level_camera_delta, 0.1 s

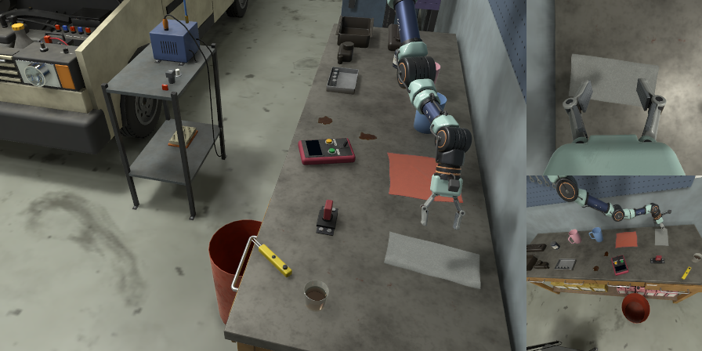R 478 899 851, -11 84 -54, -98 0 19, 73. Base. Camera 1911, -1 64 76, 100 1 0

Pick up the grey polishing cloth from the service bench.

R500519500
